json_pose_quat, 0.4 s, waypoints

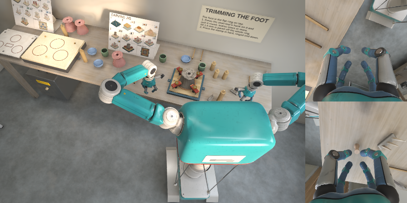R 350 -282 84, 0 0 -100, 69 -73 0, 32, tips 0 -23 124, 22 0 123, 0 23 123, -23 0 123. L 353 375 188, 0 1 -100, -46 -89 -1, 40, tips 0 27 123, 27 0 123, 0 -26 123, -26 0 123. Base. Camera -386 348 1256, 52 0 -86, 0 -100 0
{"right": {"position": [0.350, -0.282, 0.084], "rotation": [0.002, -0.929, -0.371, -0.001], "gripper": 0.032, "thumb": [0.000, -0.023, 0.124], "index": [0.022, 0.000, 0.123], "middle": [0.000, 0.023, 0.123], "ring": [-0.023, 0.000, 0.123]}, "left": {"position": [0.353, 0.375, 0.188], "rotation": [0.004, -0.972, 0.235, 0.002], "gripper": 0.040, "thumb": [0.000, 0.027, 0.123], "index": [0.027, 0.000, 0.123], "middle": [0.000, -0.026, 0.123], "ring": [-0.026, 0.000, 0.123]}, "base": [0.000, 0.000, 0.000]}

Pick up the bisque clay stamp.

{"right": {"position": [0.353, -0.280, 0.043]}, "left": {"thumb": [0.000, 0.026, 0.123], "index": [0.027, 0.000, 0.124], "middle": [0.000, -0.026, 0.124]}}
